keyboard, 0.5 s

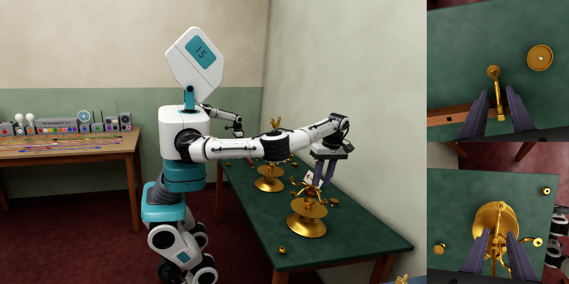R 447 484 875, -2 100 7, -100 -1 -9, 32. L 207 705 1756, 9 100 1, -18 0 98, 32. Base. Camera 741, 1 34 94, 100 -2 0

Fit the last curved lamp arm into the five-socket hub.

L> x32
